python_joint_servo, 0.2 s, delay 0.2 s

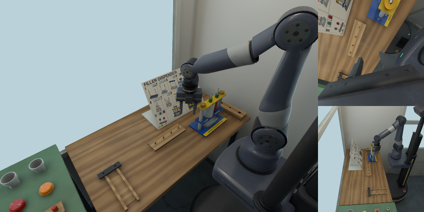R joints -18 13 104 0 63 67, 380 106 239, 0 -1 -100, -74 -67 1, 50. Torso joints 527. Base. Camera -39 610 778, 62 -49 -62, -64 -77 -3
arm.servo_j([-0.321, 0.226, 1.820, -0.005, 1.100, 1.161])
arm.gripper.move(0.050)
torso.move(0.527)
base.move(0.000, 0.000, 0.000)

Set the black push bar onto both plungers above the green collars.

arm.servo_j([-0.508, 0.426, 1.693, 0.001, 1.019, 1.501])
